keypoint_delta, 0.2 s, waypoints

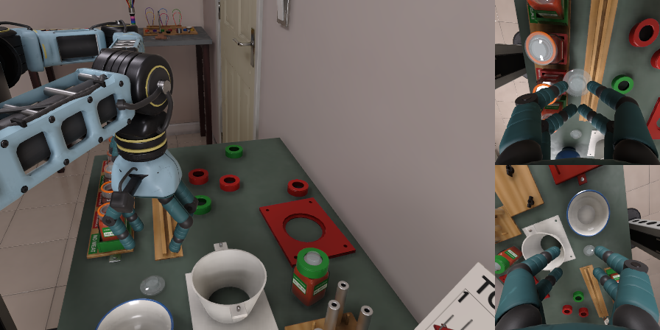R -125 348 396, 0 100 0, -100 0 7, 47, tips 19 -32 131, 19 32 131, -19 32 131, -19 -32 131. L -236 412 692, 1 100 0, 95 -1 31, 25, tips 19 21 131, 19 -21 131, -19 -8 127, -19 8 127. Base. Camera 538, 1 51 86, 100 -2 0

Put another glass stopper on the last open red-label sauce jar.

R500500500505500499496500500t500500501i500500500m500500500r500500500 L453498449485501493512500506t500491497i500515495m500501499r500499499 B500500500
